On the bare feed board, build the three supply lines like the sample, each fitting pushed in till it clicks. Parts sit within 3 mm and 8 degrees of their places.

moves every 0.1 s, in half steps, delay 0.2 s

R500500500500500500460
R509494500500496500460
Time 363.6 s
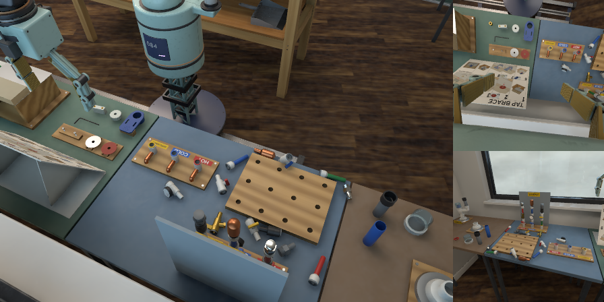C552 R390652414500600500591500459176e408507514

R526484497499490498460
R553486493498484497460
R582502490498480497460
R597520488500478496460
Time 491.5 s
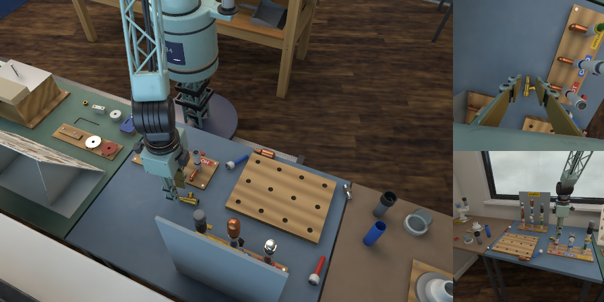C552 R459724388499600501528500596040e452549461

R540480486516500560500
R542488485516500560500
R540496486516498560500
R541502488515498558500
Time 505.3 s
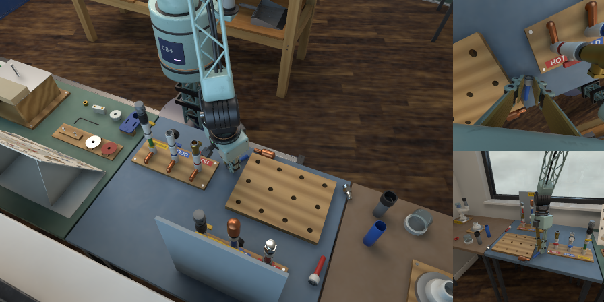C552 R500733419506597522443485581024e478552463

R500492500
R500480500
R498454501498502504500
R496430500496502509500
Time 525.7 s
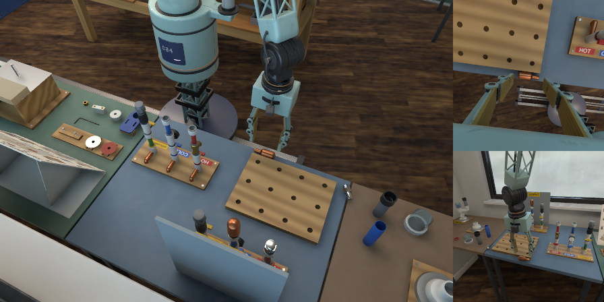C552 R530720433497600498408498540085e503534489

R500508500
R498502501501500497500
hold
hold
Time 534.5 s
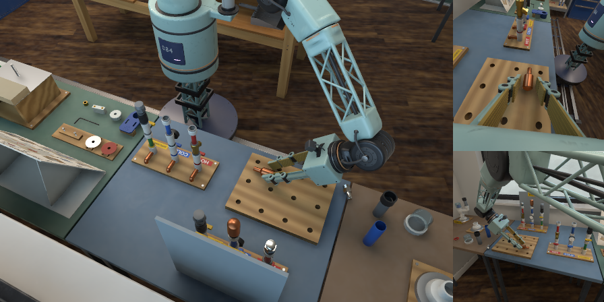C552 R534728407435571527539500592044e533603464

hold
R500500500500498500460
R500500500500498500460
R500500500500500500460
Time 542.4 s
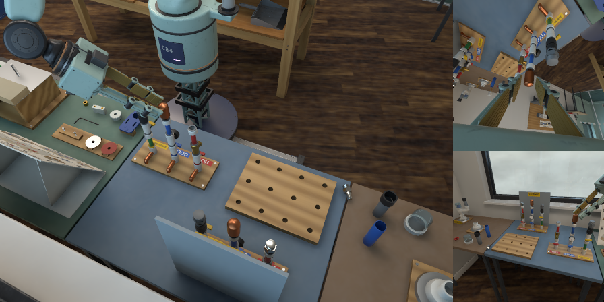C552 R444667424571570507489501599042e409521492

R534456455492474551500
R550472455492472551500
R563488457490474547500
R572496461491476544500
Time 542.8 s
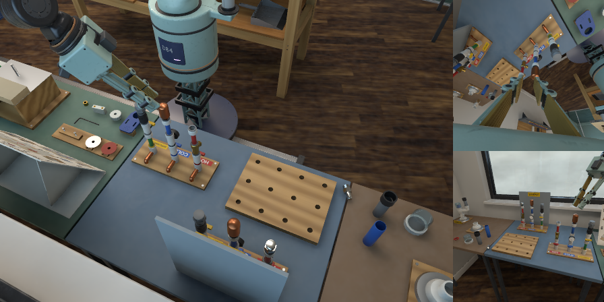C552 R446656417546588512472501596032e422512500

R578504463489476541500
R581510465486476540500
R584512470485478538500
R592516471481478536500
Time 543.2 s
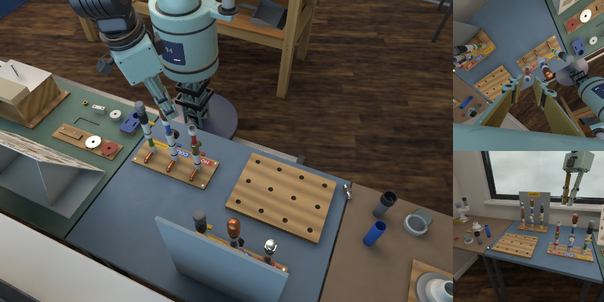C552 R461656409515598512455496589032e443511499

R596524470480476534500
R601526475480474534500
R607528473479474533500
R612532475476472530500
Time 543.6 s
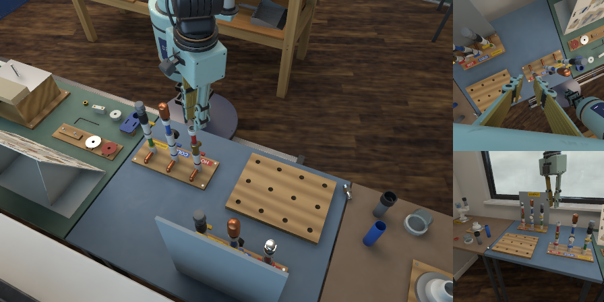C552 R480659403487599501442492581032e464513499

R619538478474470527500
R623542481473468525500
R622544483472468520500
R623546485475468517500
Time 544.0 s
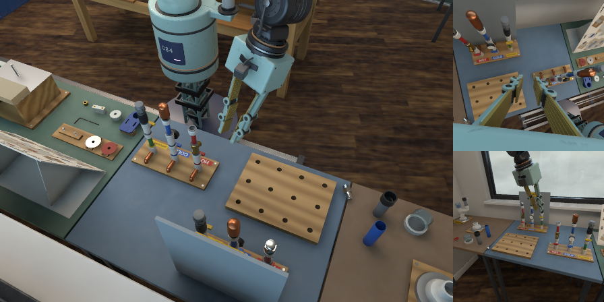C552 R504666397468593481429490569032e486518499

R623550490475468512500
R621552491475468509500
R620552496478466506500
R621556498480466505500
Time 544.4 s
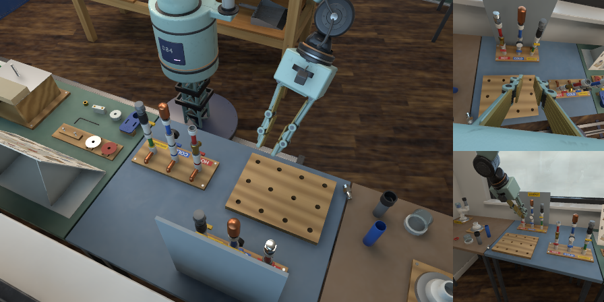C552 R527675394463584461418490556032e507526501

R619560499482466501500
R618564501483466498500
R613566504486466496500
R613568509488468495500
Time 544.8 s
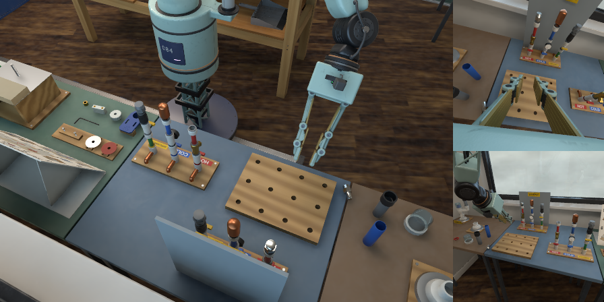C552 R556687393472575440406492534032e524536503

R608574512491468492500
R602578513493468492500
R587576515496470493500
R573574516500474491500
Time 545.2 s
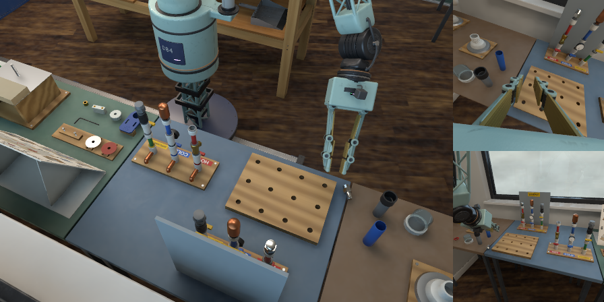C552 R577700395485570430401496517032e537547503

R551566517500478493500
R534556515501484495500
R518542511502488496500
R507528505503492498500
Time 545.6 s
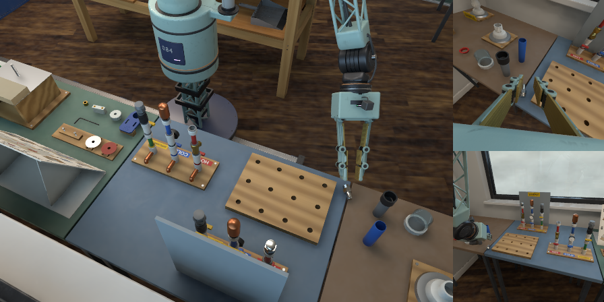C552 R593717398501569428400499498032e545557501

R501514502
hold
hold
hold
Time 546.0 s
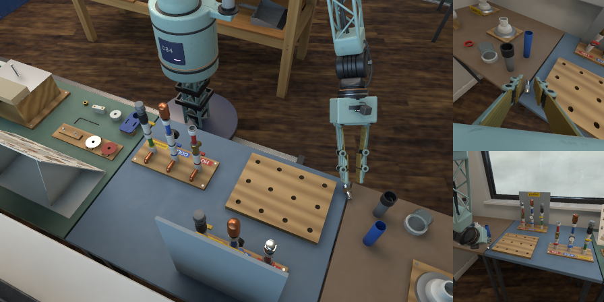C552 R595721399504570429400500494032e547560500

R500516500502500499500
R500532500502498499500
R501544497
R500542496
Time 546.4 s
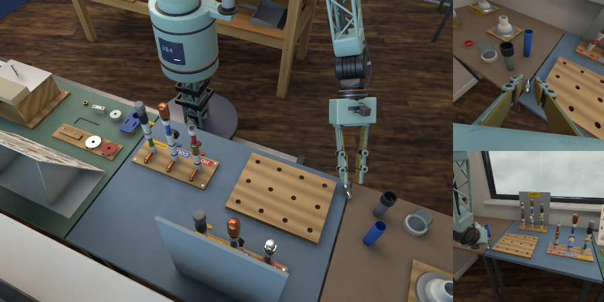C552 R595723399505571429400501494032e547561499

R501538495
R500530496
R501516497
R499510498
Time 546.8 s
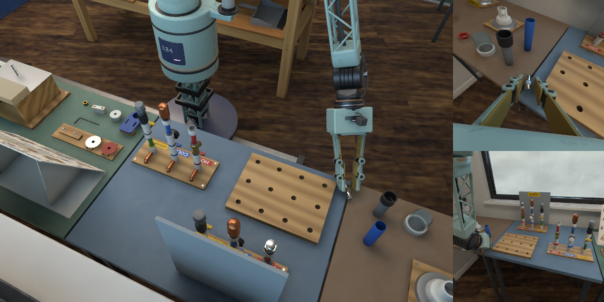C552 R595732398505571430400501493032e549568496

hold
R500502500
hold
R500500500503500501468
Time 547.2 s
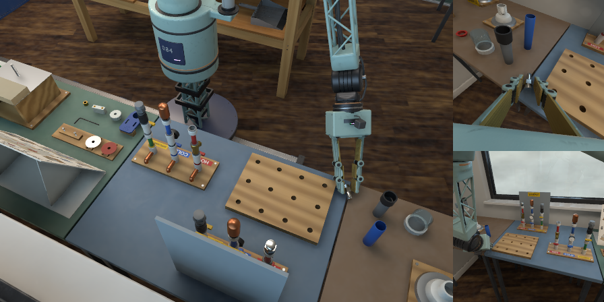C552 R595734398506571429400501493032e550570495

hold
R500498500500500500500
hold
hold
hold
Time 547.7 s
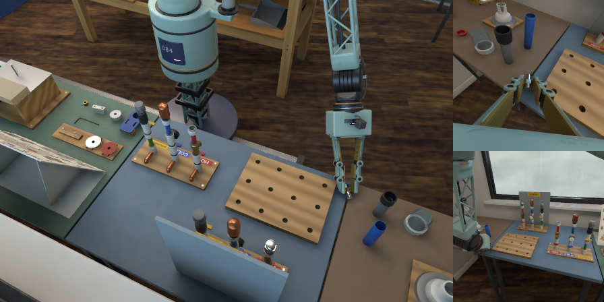C552 R595734398505571430400501493026e549570495

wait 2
R500492500
R501480502
R500456507499502503500
R494436517500506507500
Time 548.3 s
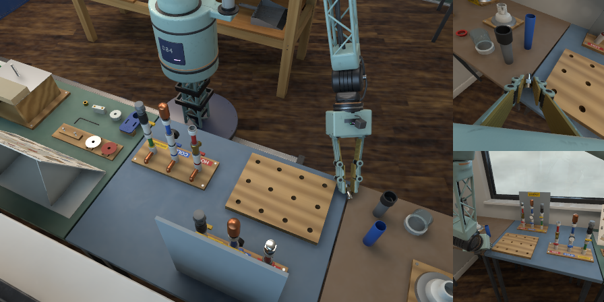C552 R595734398505571430400501493025e549569495

R470424536499514514500
R444422551501520522500
R421424555505526525500
R405428552510532526500
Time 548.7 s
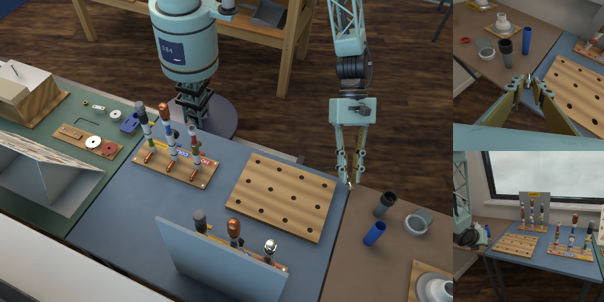C552 R593721402500571429400496497025e548560501

R397434545515534526500
R392436541520534523500
R388438534524536518500
R386440531529538514500
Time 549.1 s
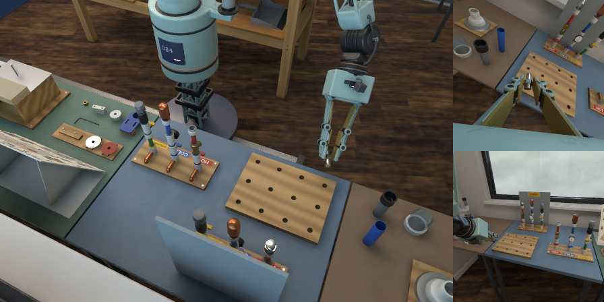C552 R577707412479572434402483512025e543546510

R383444525533540509500
R381446522534540503500
R381446517537540497500
R380448516541540491500
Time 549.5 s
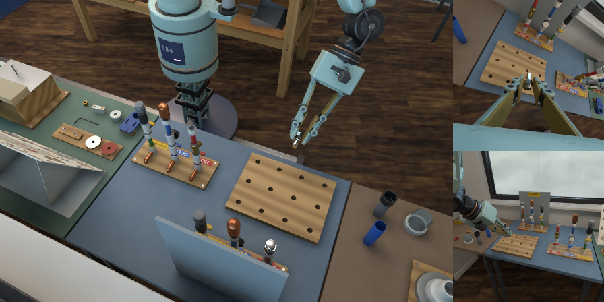C552 R550693419456580458411468532025e531536508

R385454508540538486500
R392458504537536481500
R400462502535534477500
R406466501533532474500
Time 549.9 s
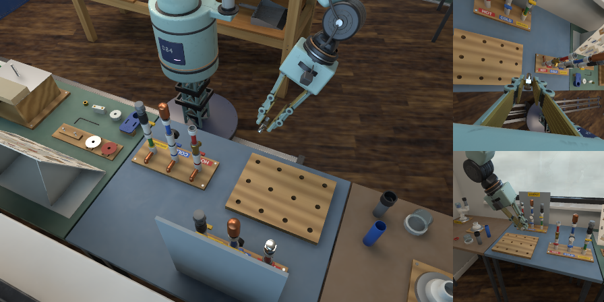C552 R528683422455588488418464545025e510528500

R408470497531530473500
R411472493529528470500
R414474491525526467500
R418478489523526464500
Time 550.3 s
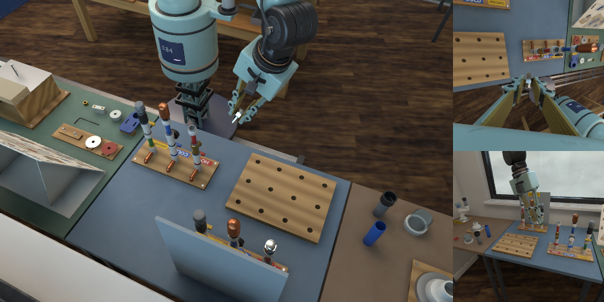C552 R505674423475594522424467556025e487525491

R421482487520526463500
R422486485518524460500
R427488482516524459500
R430492478512524456500
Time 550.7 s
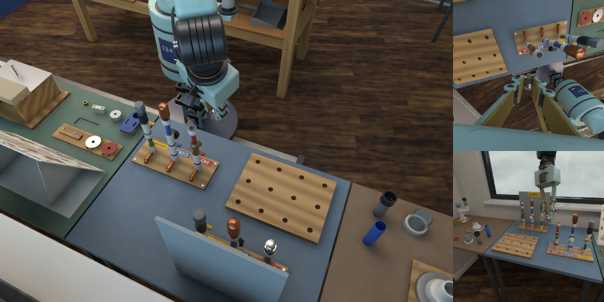C552 R487669420505592539428476565025e464526483

R440500476510522457500
R450508478508520458500
R467516482506516467500
R482520485505510476500
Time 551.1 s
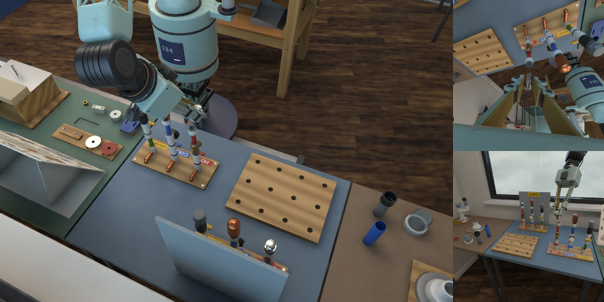C552 R473667416540581544435491575025e441531476

R495518491
R499512498499500498500
R502506503498500501500
hold
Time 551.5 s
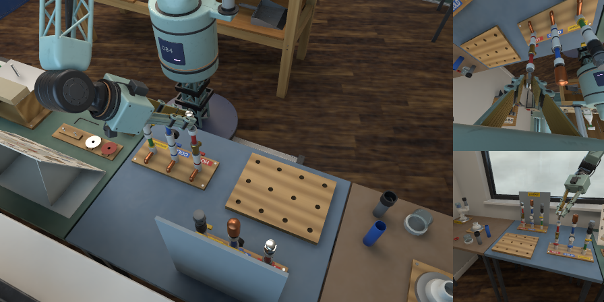C552 R468671413557570543440499580025e429539469

R500500500
hold
hold
R501504502
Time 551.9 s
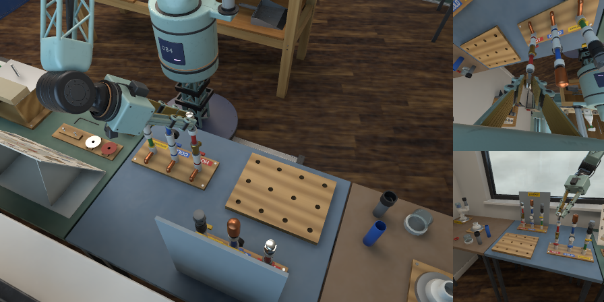C552 R468672413557570542441500580025e429539469

R502508503
R502512503
R501516502
R500518500
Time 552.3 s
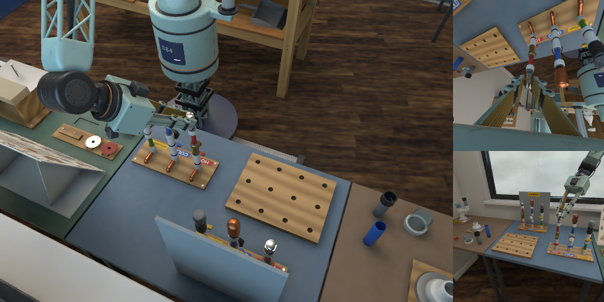C552 R468672413557570542440500580025e430539469

R500518500
R498518501
R500520500
R501520502499502503500
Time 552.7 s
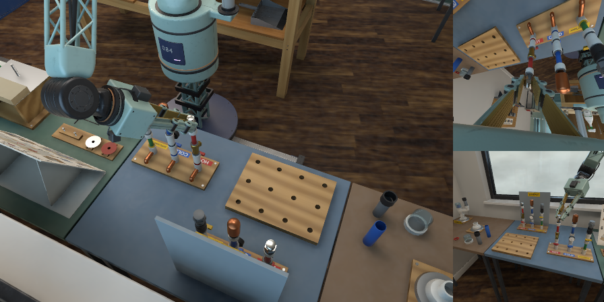C552 R468676414557570543440500580025e430541468

R504520502498500504500
R504520502496500505500
R504526502
R504526502
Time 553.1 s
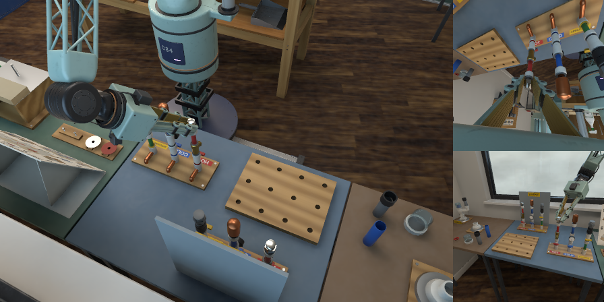C552 R468679414557571542441500581025e429542467

R504528502497500506500
hold
hold
hold
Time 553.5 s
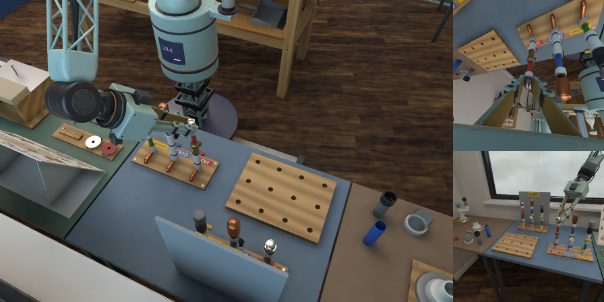C552 R468679414557571542441500581025e430542467

R504520502498500504500
R500512500499500503500
R499504498501500502500
R499498498500500500500
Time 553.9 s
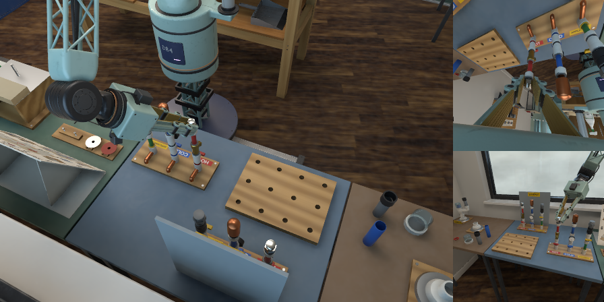C552 R468679414557571542441500581025e429542467

R499496498500500500500
hold
hold
R500498500
R500500500500500500514
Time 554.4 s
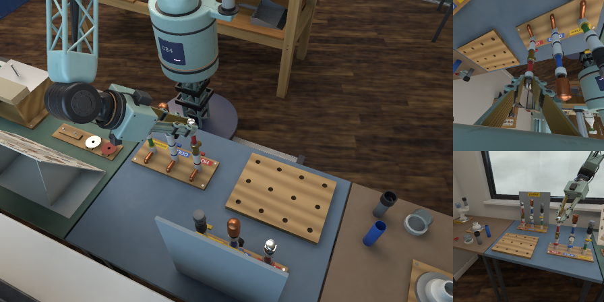C552 R468679414557570542441500581025e429542467

hold
hold
hold
R500500500
R496492498
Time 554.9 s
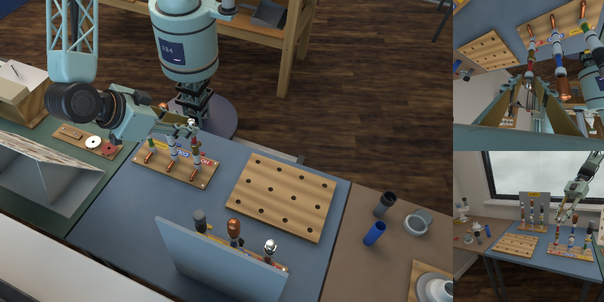C552 R468679414557570542441500581039e429542467

R490480494
R481458488
R478436485500500500540
R482414489500500500540
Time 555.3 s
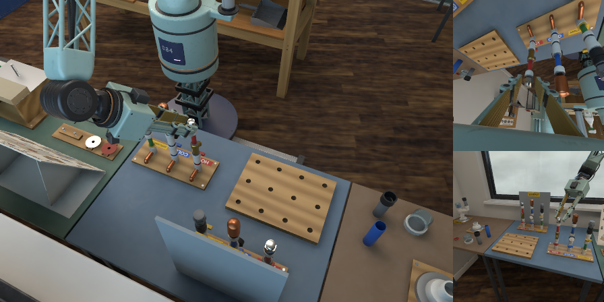C552 R467676413557570542441500581039e429542467

R491402500500500500540
R499396510502500499540
R503396517502498499540
R509400527
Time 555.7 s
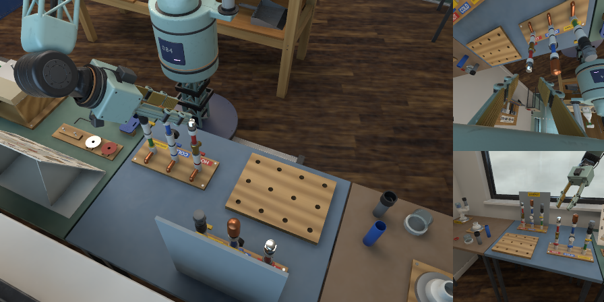C552 R464660411557571541441500581059e428535473

R517404541
R526418557
R534438568
R540478578
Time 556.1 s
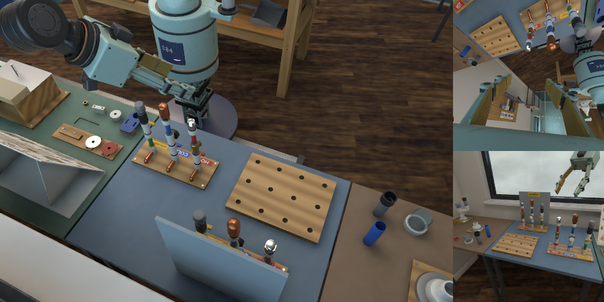C552 R465639417556571541441500581099e430523485

R540520578
R532558560
R519574537
R510574517
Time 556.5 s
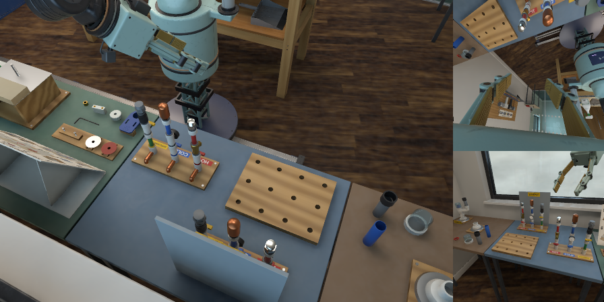C552 R474634434557571541441500581099e434512498

R505560509
R503542505500500500500
R501526502
R498512501
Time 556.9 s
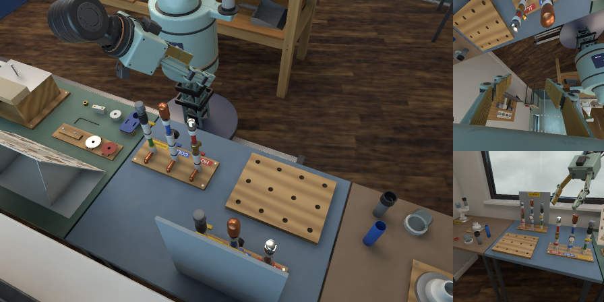C552 R476647438557570543440500580099e435515494

hold
hold
hold
hold
